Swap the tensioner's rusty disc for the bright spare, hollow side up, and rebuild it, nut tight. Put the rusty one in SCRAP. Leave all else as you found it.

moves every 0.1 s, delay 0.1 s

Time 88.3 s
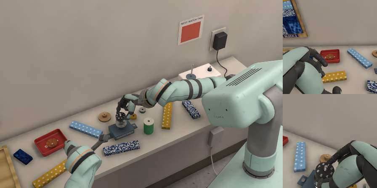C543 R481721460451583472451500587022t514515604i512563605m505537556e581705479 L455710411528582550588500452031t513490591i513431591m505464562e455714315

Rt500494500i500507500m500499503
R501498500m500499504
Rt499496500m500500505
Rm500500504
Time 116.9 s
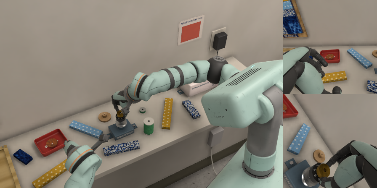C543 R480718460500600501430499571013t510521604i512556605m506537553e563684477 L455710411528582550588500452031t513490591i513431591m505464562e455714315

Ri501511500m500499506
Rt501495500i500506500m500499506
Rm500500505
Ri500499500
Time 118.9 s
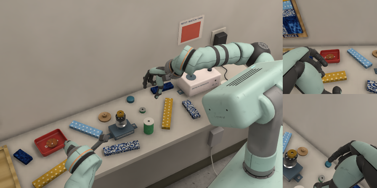C543 R506698467475595483440498580032t512509604i513570605m506536562e598675486 L455710411528582550588500452031t513490591i513431591m505464562e455714315

hold
hold
hold
hold
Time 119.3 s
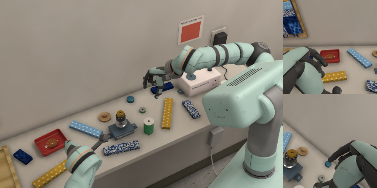C543 R507698467475595483440498580032t512509604i513570605m506536562e598675486 L455710411528582550588500452031t513490591i513431591m505464562e455714315

hold
hold
hold
hold
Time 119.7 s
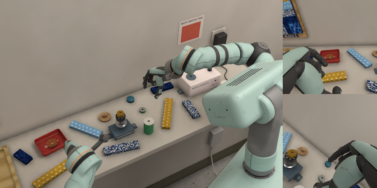C543 R507698467475595483440498580032t512509604i513570605m506536562e598675486 L455710411528582550588500452031t513490591i513431591m505464562e455714315

done
